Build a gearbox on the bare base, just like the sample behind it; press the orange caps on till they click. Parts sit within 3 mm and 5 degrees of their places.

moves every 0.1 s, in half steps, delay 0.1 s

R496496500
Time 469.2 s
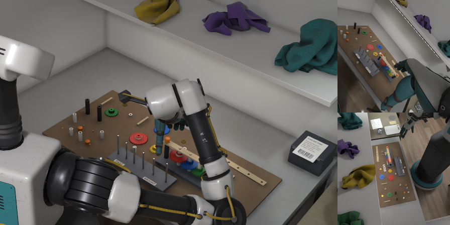C537 R504736543500600500531500595096t515488623i521606624m504606625r487607622l472604602e536742479

hold
R493498503502500504500
R487498506503500507500
R478500510504502514500
R472500515507502521500
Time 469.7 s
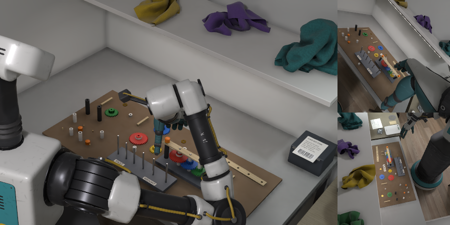C537 R502737545494600502532500595096t515488623i521606624m504606625r487607622l472604602e535743479

R465500519509504529500
R456498520510504535500
R449496524510506541500
R446492525509508549500
R444486526509510558500
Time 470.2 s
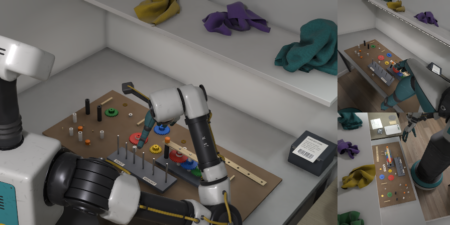C537 R490736551461592512536503593096t515488623i521606624m504606625r487607622l472604602e533747478

R442480527508512565500
R444472526505514573500
R447464524501516579500
R455456526498518585500
R469450528494520591500
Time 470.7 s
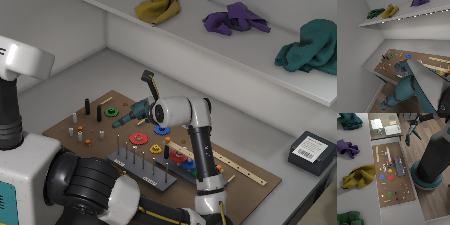C537 R475727559415547523539527588096t515488623i521606624m504606625r487607622l472604602e529754474

R485444529492522596500
R503444530487524601500
R521446530483524605500
R543452531480524609500
R563462532479524611500
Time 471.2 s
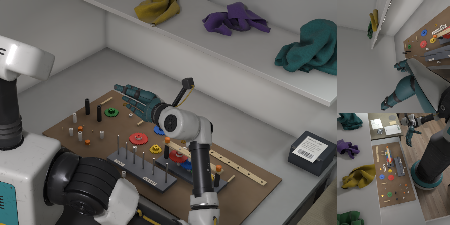C537 R478710568417465543512564576096t515488623i521606624m504606625r487607622l472604602e524761468

R583478532479522611500
R600494531478524614500
R612514527478524614500
R618534520481524610500
R621554514482526608500
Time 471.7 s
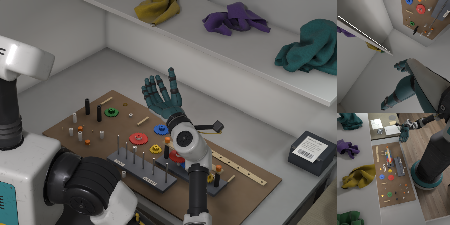C537 R509710576493424565457561566096t515488623i521606624m504606625r487607622l472604602e517768460

R617570505484528604500
R613586496487528601500
R604596487490528593500
R595602478491530586500
R583604470495530579500
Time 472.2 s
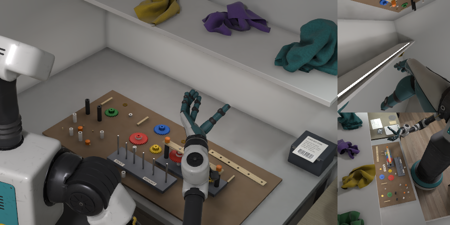C537 R542735574566460564438518576096t515488623i521606624m504606625r487607622l472604602e511771452

R571604467496530572500
R556598465496530563500
R545588464498528554500
R536578463499524545500
R529566467498522538500
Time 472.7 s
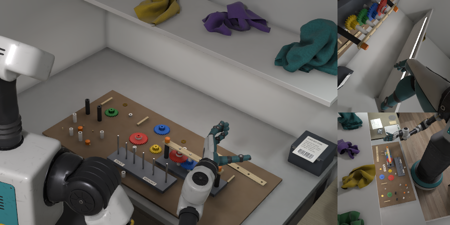C537 R559763563590506544457489590096t515488623i521606624m504606625r487607622l472604602e506773446

R520550473498518529500
R510538480499514522500
R505524487500510513500
R501508493
hold
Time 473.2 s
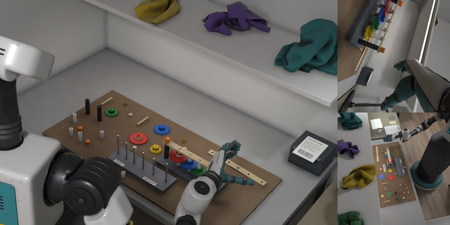C537 R562773558591523533470483594096t515488623i521606624m504606625r487607622l472604602e504774444

R498496501500500500500
hold
hold
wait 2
R496492502
hold
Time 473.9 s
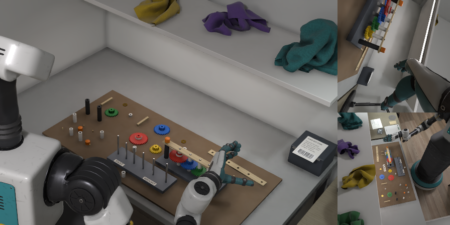C537 R562773558591523533470483594096t515488623i521606624m504606625r487607622l472604602e504774444

R496494500
hold
hold
R494498505503508505500t500502501i500498501m500498500r500498500l500498501
R488498508508514512500t500512501i500488501m500488500r500488500l500491505
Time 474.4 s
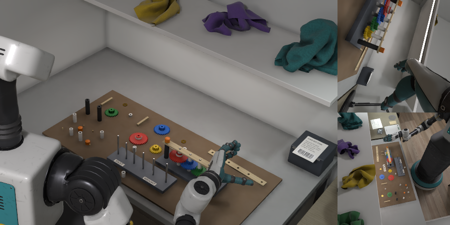C537 R562773558592524531473481594096t515488623i521605624m504606625r487606622l472604603e502776446

R485498511512520516500t500511501m500488500r500488500
R485500509513524518500t500513500i500488500m500488500r500489500l501493503
R485500511514526520500t500512500i500489500m500488500r500488500l501489503
R484500512515528522500t500512500i500488500m500488500r500488500l500488502
R484500512515528522500t500514500i500489500m500488500r500488500l499489500
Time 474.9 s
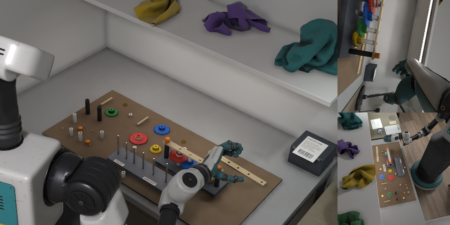C537 R558774560591538515498467594061t515509624i521584626m504585625r488586622l473585610e489783459

R483498510515526522500t500512500i500489500m500488500r500488500l499493499
R485498509515526522500t500510500i500488500m500488500r500488500l500491499
R485500509515528522500t500509500i500488500m500488500r500488500l500488500
R484500512514528520500t500509500i500494500m500495500r500495500l500495500
R484498512514526520500t500503500i500495500m500495500r500495500l500495500
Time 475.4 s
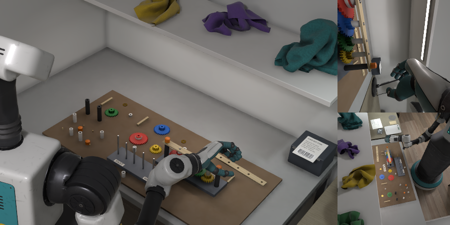C537 R554776563584554499529457586028t515525625i521567626m504568625r488568622l472570609e479785473

R483498510515526522500t500504500
R483498510515528522500t500506498i500495499m500497499
R483500510515528522500t500502500i500499500m500499500
R483498510515528522500i500501500
R483498510515528522500
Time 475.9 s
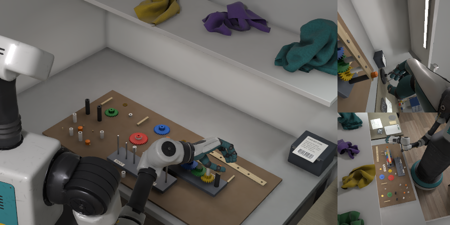C537 R550777565569571488558455568021t515529624i521564625m504565625r488565622l472567609e473783487

R483496510514526520500
R483498510514526520500
R483496510515528522500
R480496509515528522500
R478496510515526522500
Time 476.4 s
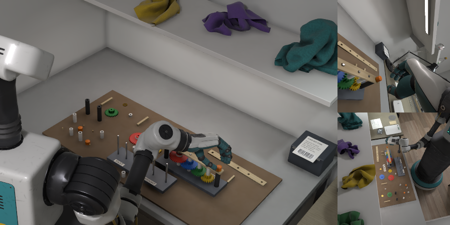C537 R545778568550585484580461545022t515529624i521565625m504565625r488565622l472567609e471779499

R479496512515526522500
R479496512515528522500
R478494510515528522500
R478494510515526522500
R476492511515526522500
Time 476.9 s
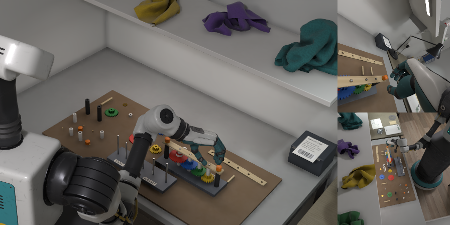C537 R539778571528595487595475518022t515529624i521565625m504565625r488565622l472567609e471773508

R475492512515528522500
R473492513514526520500
R473492513512524521500
R475492512511522519500
R478492510509520515500
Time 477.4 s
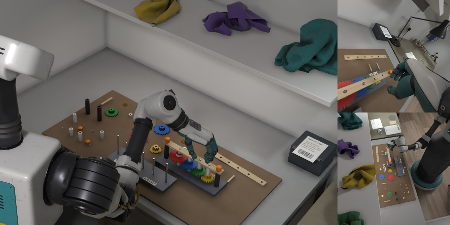C537 R532777575507600495599493493022t515529624i521565625m504565625r488565622l472567609e472768516

R480492509508516512500
R484492508506512508500
R488494503504506505500
hold
hold
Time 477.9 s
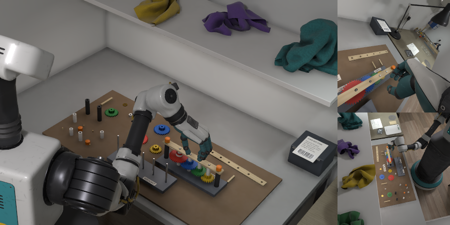C537 R528777577500600500599500484022t515529624i521565625m504565625r488565622l472567609e471765518

hold
hold
R499498498
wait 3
B500502499
B500509496
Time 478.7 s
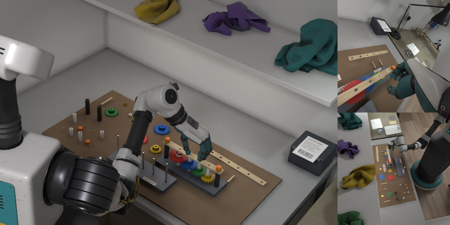C537 R529777577500600500599500484022t515529624i521565625m504565625r488565622l472567609e471766518

R496496497 B501520491
B502530486
B502540483
B503548479
B504555475
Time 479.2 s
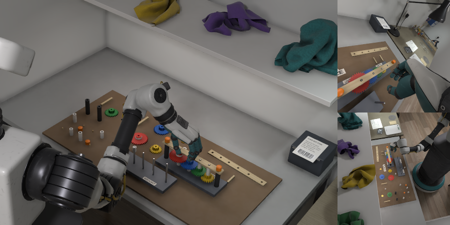C537 R517777577500600500598500479022t515529624i521565625m504565625r488565622l472567609e457766522

B504559473
B504564472
B504566471
B504567470
B505567470
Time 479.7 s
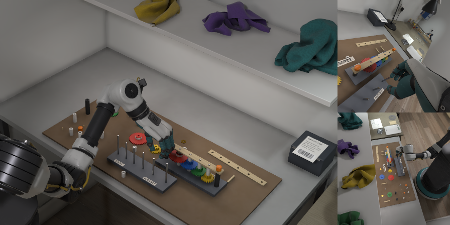C537 R497777580500600500595500468022t515529624i521565625m504565625r488565622l472567609e431766531

B505564471
B504559473
R502498499 B503554476
B502547479
B502538483
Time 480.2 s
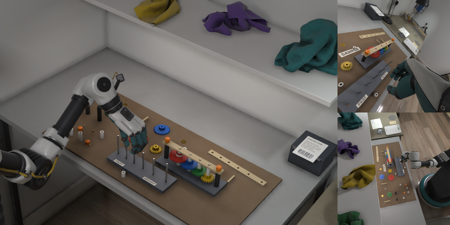C537 R478777585500600499591500459022t515529624i521565625m504565625r488565622l472567609e408766542

B502528487
B501519492
B500509496
hold
hold
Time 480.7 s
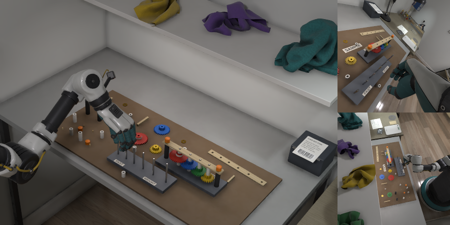C537 R473777586500600500590500456022t515529624i521565625m504565625r488565622l472567609e402766545

hold
hold
hold
hold
hold
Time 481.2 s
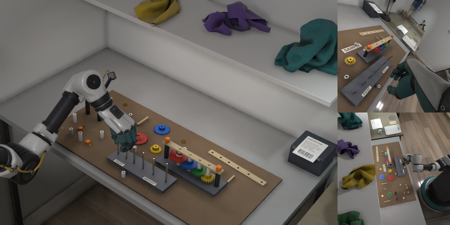C537 R473777586500600500590500456022t515529624i521565625m504565625r488565622l472567609e402766546

hold
R499518499500506500500
R500540497500514500500
R500554497500518500500
R500558497501520499500
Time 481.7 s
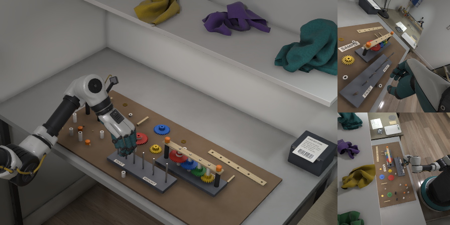C537 R474784586500600500586500449022t515529624i521565625m504565625r488565622l472567609e401767544

R500554497501518499500
R500546494500516500500
R499538496500514500500
R499532499500512500500
R499516499
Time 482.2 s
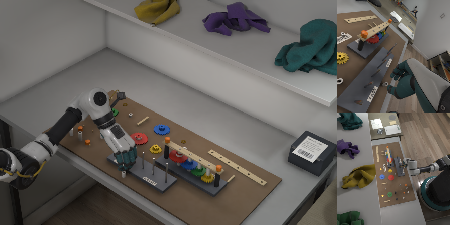C537 R474797585500600500578500437022t515529624i521565625m504565625r488565622l472567609e402768543

R499502499
R497496500
hold
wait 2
R497510503
R497524503
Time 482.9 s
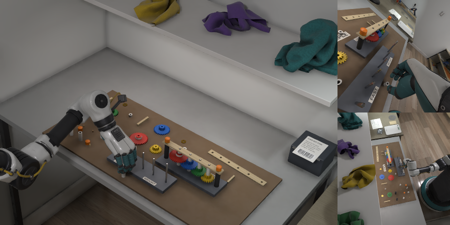C537 R474799585500600500577500437022t515529624i521565625m504565625r488565622l472567609e402768543

R496532501
R497530500
R497522500
R500514500
R499506499
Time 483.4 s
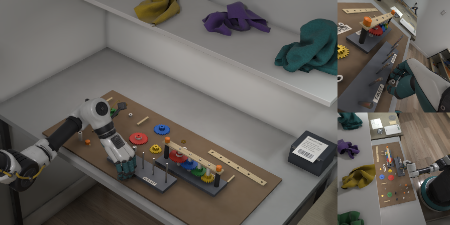C537 R474807585500600500577500437022t515529624i521565625m504565625r488565622l472567609e401769542

hold
R497496500501500499500
hold
Rt500505500i500495500m500495500r500495500l500495500
hold
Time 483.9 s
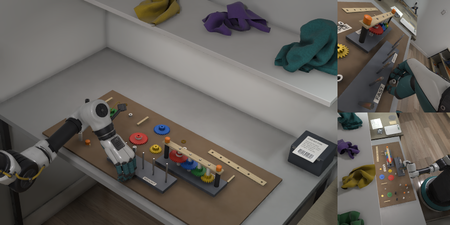C537 R474807585500600500577500437020t515530625i521564626m504564626r488564622l472566609e401769542

Rt500505500i500494500m500494500r500494500l500495500
Rt500505500i500495500m500495500r500495500l500495500
Rt500501500i500499500m500499500
Rt500505499i500497499m500498499
Rr500495500l501495500
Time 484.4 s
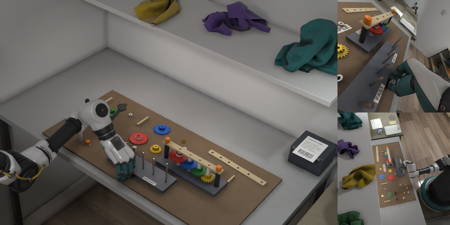C537 R474807585500600500577500437008t515535625i521558625m504558626r488557622l472559609e401769542

Ri500497499r500495500
Rl500496500
hold
Rm500498500
R497494500
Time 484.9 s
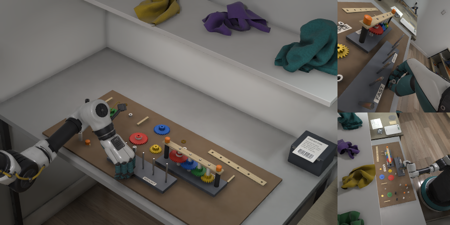C537 R474807585500600500577500437007t515536624i521557625m504558625r488552622l472554609e401769542

R497482500
R499470501500496500500
R499462501500490500500t501505499i500497500m500497499r500499500l500499500
R500462503499482499500
R500464503499476499500
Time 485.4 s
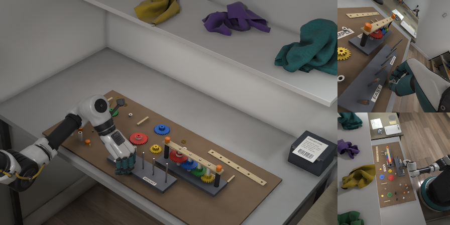C537 R474800586500600500582500442005t515537624i521557626m504557626r488551622l472553609e401769542

R501464504500470500500t500503499
R502464506500466500500i499498499m500499499
R502466506500464500500t500502499
R502468506500464500500
R502468506500464500500
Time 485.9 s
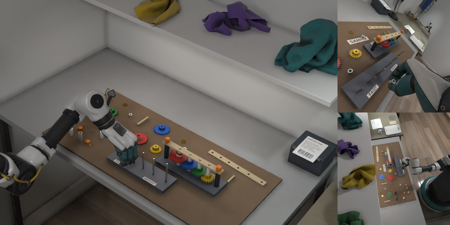C537 R476792587500600500595500470006t515536624i521557626m504556625r488551622l472553609e400771539

R502472506500464500500t501504499i500497499
R502474506501462499500t501505499
R502476506501462499500
R502474506500462500500
R501476507500464500500
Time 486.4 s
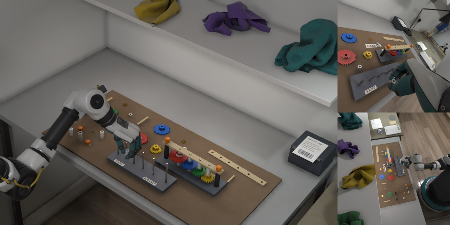C537 R477786589500600500600500504005t515537624i521557626m504557625r488551622l472553609e401772536

R501478507500464500500
R502480506500464500500
R502480506501464499500
R502482506501462499500
R502484506500462500500
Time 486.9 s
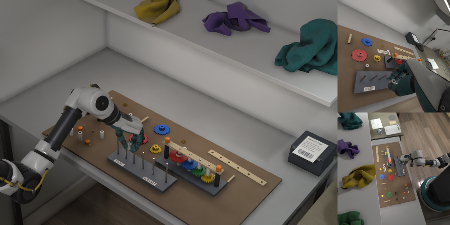C537 R478782591501600500593499538005t515537624i521557626m504557625r488551622l472553609e406773533

R501484507500464500500
R501486507501464501500
R502486506501464501500
R502488506500464500500
R502492506500464500500
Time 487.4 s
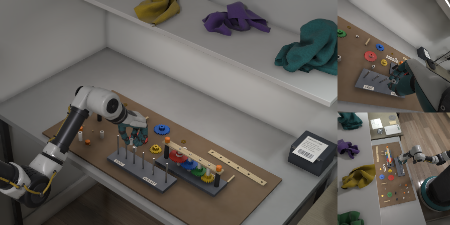C537 R479779593500600500575500567005t515537624i521557626m504557625r488551622l472553609e413771529

R502494506501464499500
R502496506501462499500
R502498506500462500500
R502502506501466501500
R502506506501468501500
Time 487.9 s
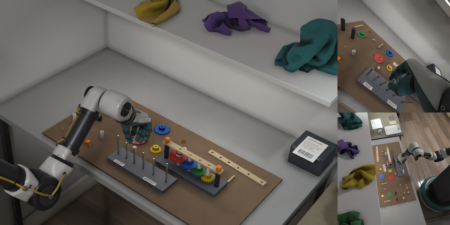C537 R481779595500600500548500588005t515537624i521557626m504557625r488551622l472553609e420769525

R501508504500470500500
R501510504500474500500
R500510503501480499500
R499508501501484499500
R497504500
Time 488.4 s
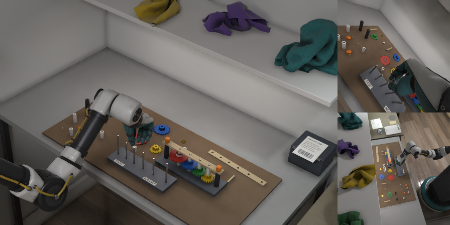C537 R481783596500600500527500596005t515537624i521557626m504557625r488551622l472553609e424768523

R499498501500498500500
R497498500
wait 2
R497496500
R497500500
R497508500
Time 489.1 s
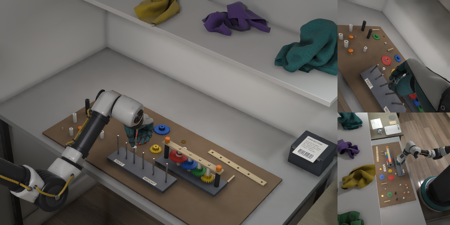C537 R482783596500600500527500596005t515537624i521557626m504557625r488551622l472553609e424767522

R497514500
R497512500
R497512500
R497516500
R497528500
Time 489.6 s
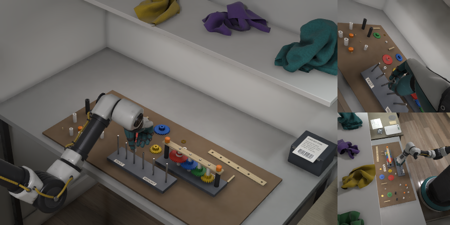C537 R481787596500600500527500596005t515537624i521557626m504557625r488551622l472553609e423769522

R497542500
R497552500
R497548500
R497540500
R496530498
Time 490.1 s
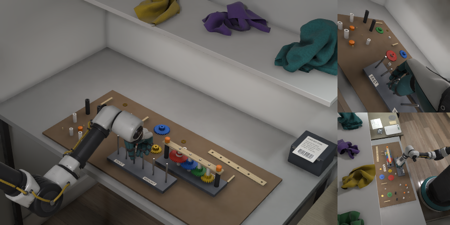C537 R481800596500600500527500596005t515537624i521557626m504557625r488551622l472553609e420771520

R497516500
hold
hold
R499496499
hold
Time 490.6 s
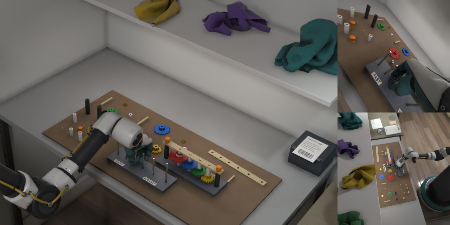C537 R481803596500600500527500596005t515537624i521557626m504557625r488551622l472553609e420772520

Rt500502499i500498499m500499500
R497496500t500499500i500499500m500499500
Rt500498500i500502500m500502500r500502500l500502500
Rt500496500i500505500m500505500r500505500l500505500
Rt500493500i500509500m500509500r500512500l500511500
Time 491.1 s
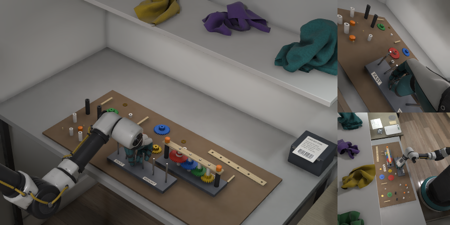C537 R481803596500600500527500596008t515535624i521558626m504558625r488552622l472554609e420772520

Ri500507500m500507500r500509499l500509500
Rt500497500i500503500m500503500r500509500l500508500
Rl500505500
hold
hold
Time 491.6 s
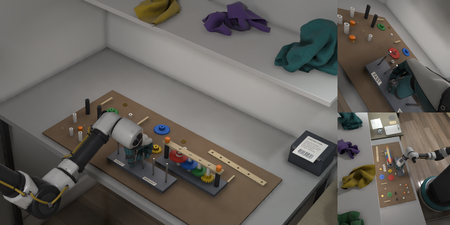C537 R481803596500600500527500596021t515529624i521565625m504565625r488565622l472566609e420772520

R497480500
R497456500
R499432501
R497416503
R483416517499496501500
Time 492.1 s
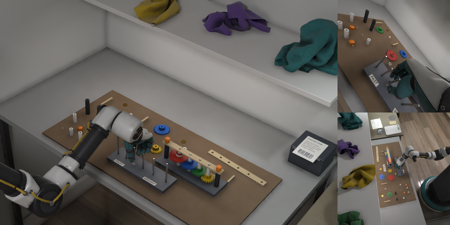C537 R481794596500600501527499596021t515529624i521565625m504565625r488566622l472567609e422769521

R462430542499490501500l501500500
R444452563500486500500
R437474574500482500500
R434494577500482500500
R434508577500482500500
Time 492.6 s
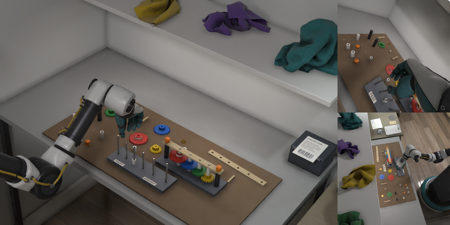C537 R470781610499600500516500599021t515529624i521565625m504565625r488566622l473567609e415764538

R438522571500484500500
R445532565500486500500
R451538554501488499500
R461540543501490499500
R470540532501492499500
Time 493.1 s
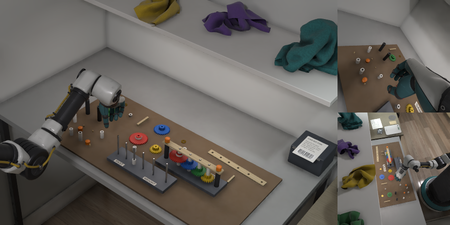C537 R456789628499600500502500600021t515529624i521565625m504565625r488566622l473567609e406761548

R479534524
R486524515500498500500
R493510507500498500500
hold
hold
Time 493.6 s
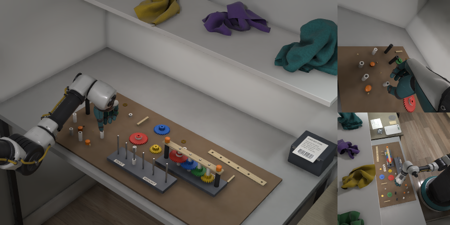C537 R452796633500600500499500600021t515529624i521565625m504565625r488566622l473567609e404761550

R495510497
R495526497
R495532497
R497528500
R497522500
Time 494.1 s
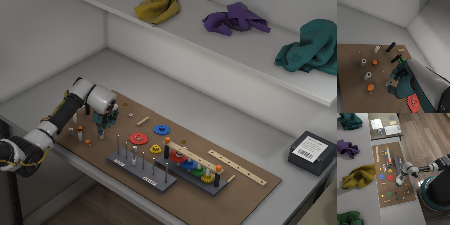C537 R452802632499600500499500600021t515529624i521565625m504565625r488566622l473567609e404762549

R499516499
R499506499
hold
hold
hold
